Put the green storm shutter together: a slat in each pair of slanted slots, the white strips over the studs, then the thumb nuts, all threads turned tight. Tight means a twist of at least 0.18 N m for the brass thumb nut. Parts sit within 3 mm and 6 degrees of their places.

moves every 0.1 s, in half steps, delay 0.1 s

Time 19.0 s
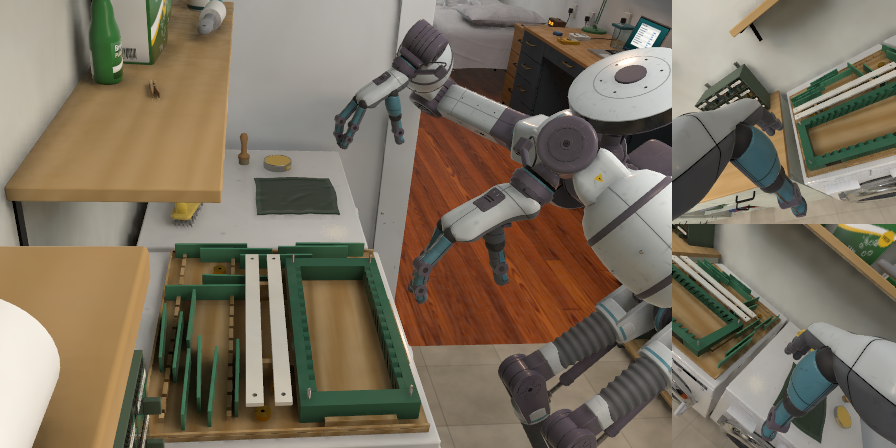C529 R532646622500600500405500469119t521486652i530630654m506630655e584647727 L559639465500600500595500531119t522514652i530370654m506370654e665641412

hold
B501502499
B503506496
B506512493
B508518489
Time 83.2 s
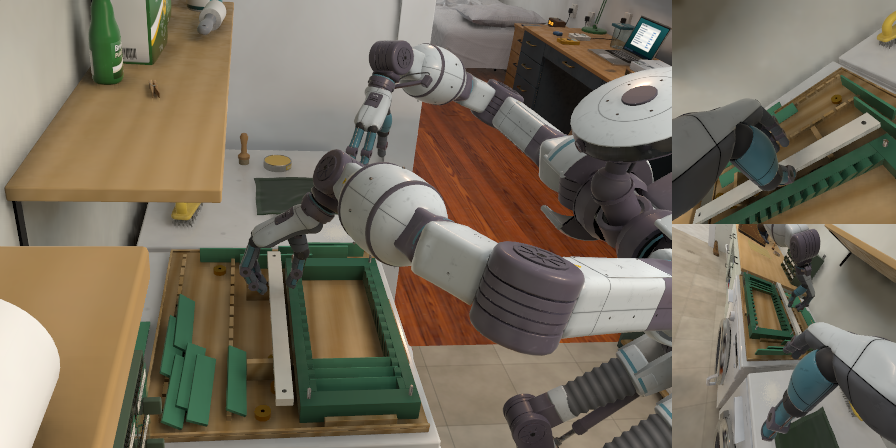C529 R532659621500600500454500411119t521486652i534630654m509630655e626646707 L485680520502600499599498512035t522470653i530414655m506415655e569617423

L482502532502530502500t500494500i500506500m500506500
L479500538502534502500t500497499i500502499m500502499e491512509
L479502540504536502500t500490497i500506498m500504498e491512509
L479502540504538502500t500498500i500502500m500502500
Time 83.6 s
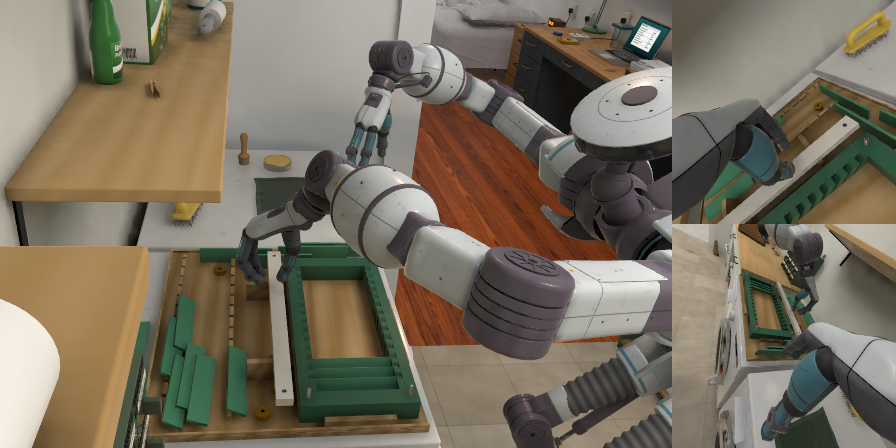C529 R532659621500600500454500411119t521486652i534630654m509630655e626646707 L481680526501600500600499490021t522463654i529421655m506422655e567620424

L479502540504538502500t500497499i500502500m500501500
L479502540504538502500t501492498i500505499m500503499
L477502540504536502500t500501500i500500501m501500500
L477502540502536502500t500498500i500502500m500501500
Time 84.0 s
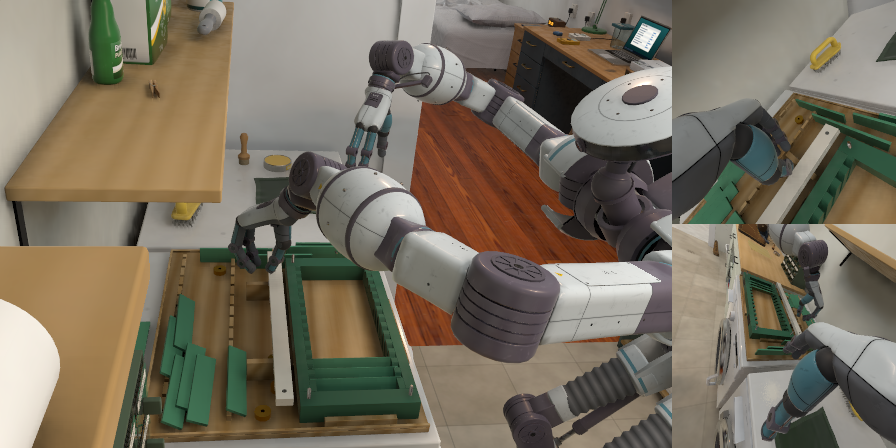C529 R532659621500600500454500411119t521486652i534630654m509630655e626646707 L477680536500600501593501462012t522457652i529425654m506424654e564624427

L479502542502536502500t499506502i500497501m500499501
L479502540504536502500e480526528
L479502540504536502500e480530530
L477502540504538502500e480532534
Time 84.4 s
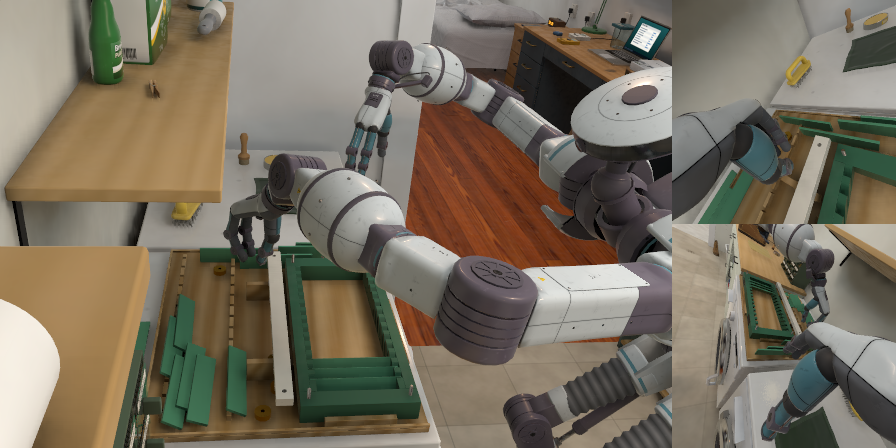C529 R532659621500600500454500411119t521486652i534630654m509630655e626646707 L472680545499600503579503439014t522459653i529424654m506424654e560630433

L477502540504538502500
L477502540502536502500
L479502542502536502500
L479502542502536502500
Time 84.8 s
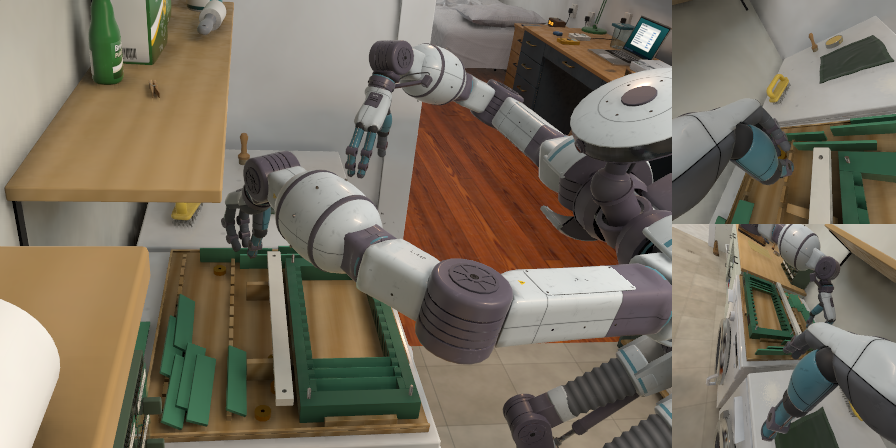C529 R532659621500600500454500411119t521486652i534630654m509630655e626646707 L467681553499600505559505419016t521460653i529424655m506424654e555637442

L479504540502536502500
L477502540502538502500
L477502540502538502500
L480506536502536502500e484512581
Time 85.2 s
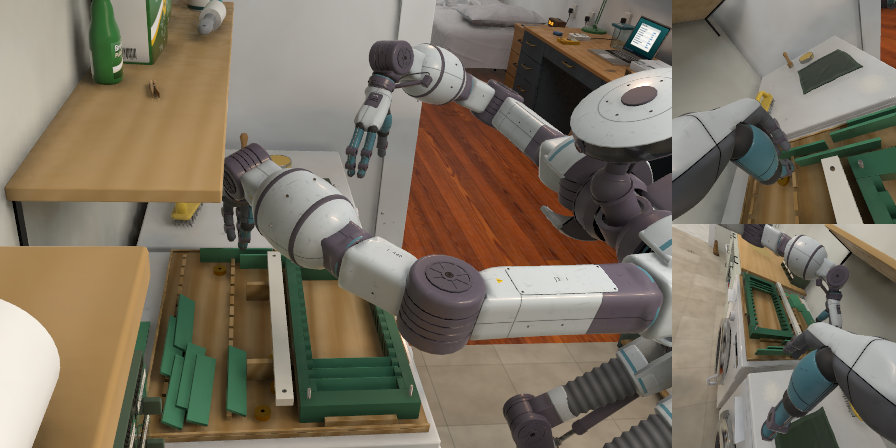C529 R532659621500600500454500411119t521486652i534630654m509630655e626646707 L462681562499600507534507406016t521460653i529424655m506424654e550645457

L484512530502532502500
L489524521502520502500
L494534513500508500500
L497524506
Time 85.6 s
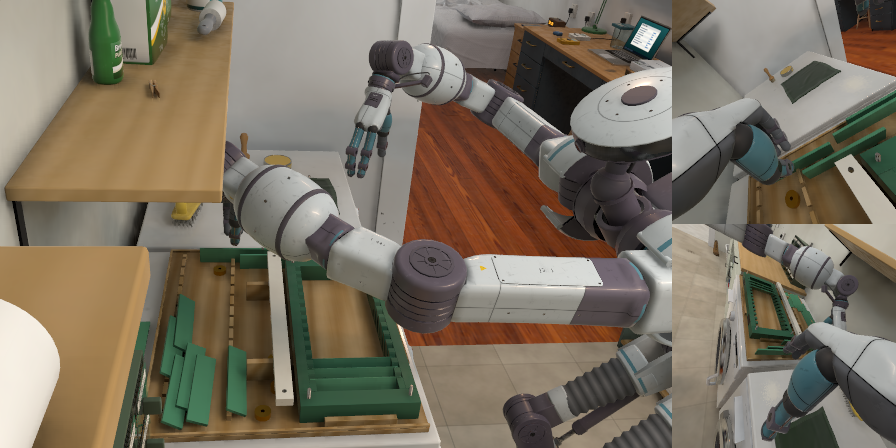C529 R532659621500600500454500411119t521486652i534630654m509630655e626646707 L459684569499600509511509401016t521460653i529424655m506424654e547648472

hold
hold
L500498500
hold
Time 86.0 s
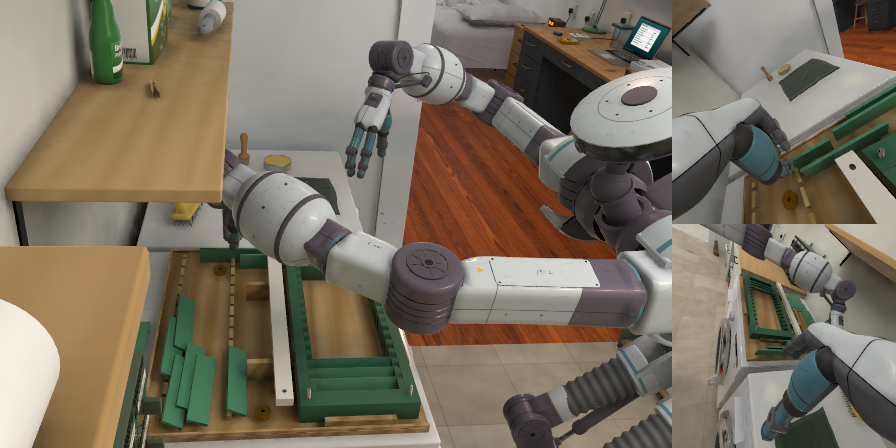C529 R532659621500600500454500411119t521486652i534630654m509630655e626646707 L458687570500600509511509401016t521460653i529424655m506424654e547650473

hold
L498510500
L498518498500500502500
L500528500
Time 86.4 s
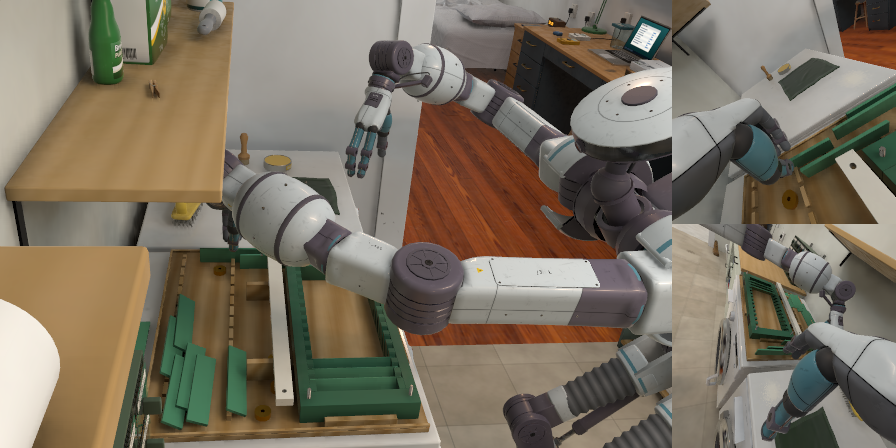C529 R532659621500600500454500411119t521486652i534630654m509630655e626646707 L458688570499600509511509401016t521460653i529424655m506424654e547650474

L500532500
L498522500
L498506498
hold
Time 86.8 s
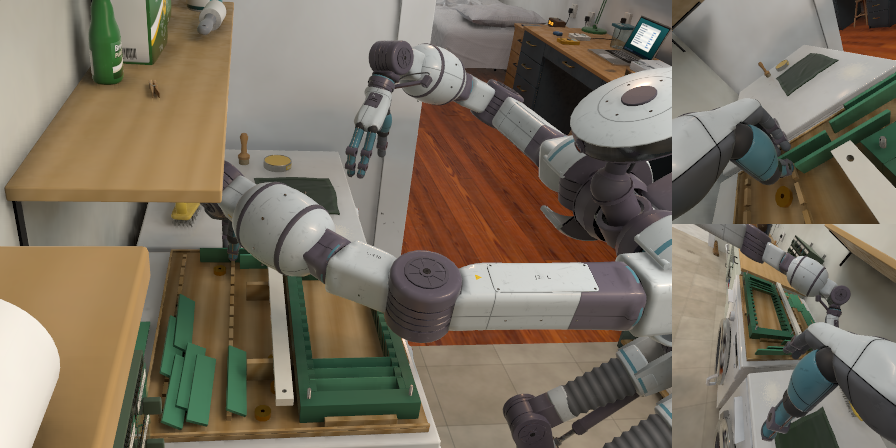C529 R532659621500600500454500411119t521486652i534630654m509630655e626646707 L458693570499600509511509401016t521460653i529424655m506424654e547654473

hold
Lt500498500i500502500m500501500
Lt500495500i500505500m500505500
hold
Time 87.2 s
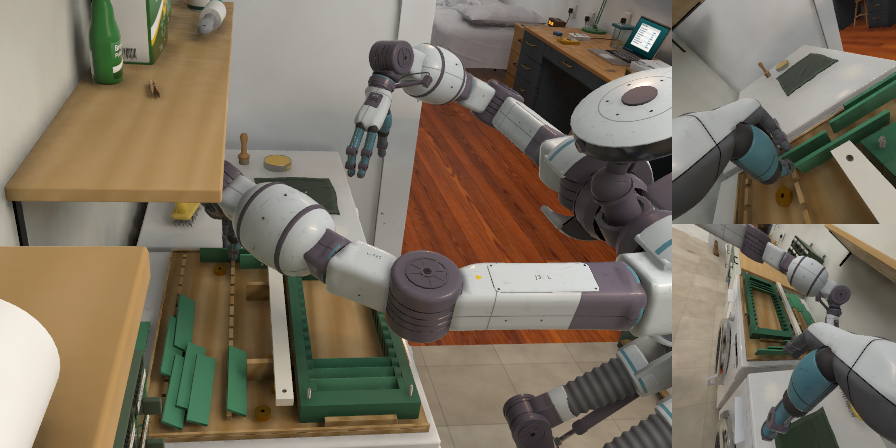C529 R532659621500600500454500411119t521486652i534630654m509630655e626646707 L458693570499600509511509401015t521460653i529424655m506424654e547653473

Lt500495500i500505500m500505500
Lt500496500i500505500m500505500
Lt500496500i500505500m500505500
Lt500501500i500506500m500501500
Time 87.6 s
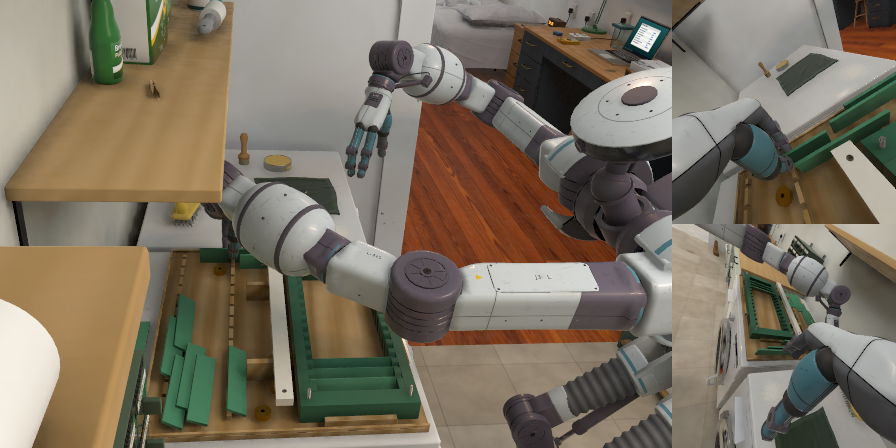C529 R532659621500600500454500411119t521486652i534630654m509630655e626646707 L458693569499600508511509401004t522455653i529430655m506431655e547653473

Lt501492497i500505498m500502499
L500502500t502482493i500510495m500504497
Lt503474490i500514493m501507496
hold
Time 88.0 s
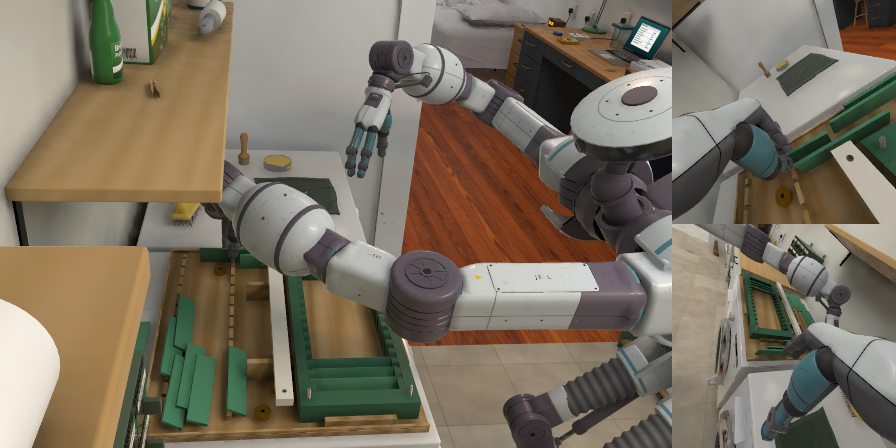C529 R532659621500600500454500411119t521486652i534630654m509630655e626646707 L458693570499600508511509401001t522453653i530432654m505431654e547654473

hold
L500496500t502478492m500508497
L500472500e500478500
L502444498e500464498
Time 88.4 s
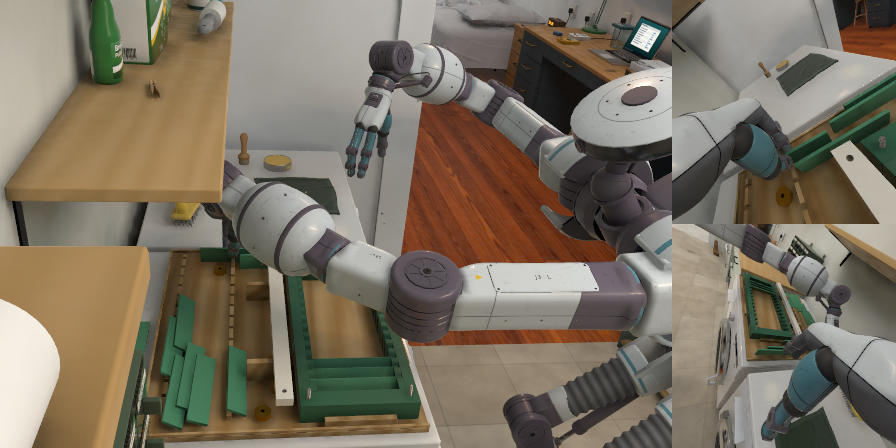C529 R532659621500600500454500411119t521486652i534630654m509630655e626646707 L458692569499600509511509401000t522452653i531432654m506431654e547653473

L512426485498500500500e502456484
L528428471494500499500
L547450447488500499500
L563480429484500498500e517472409
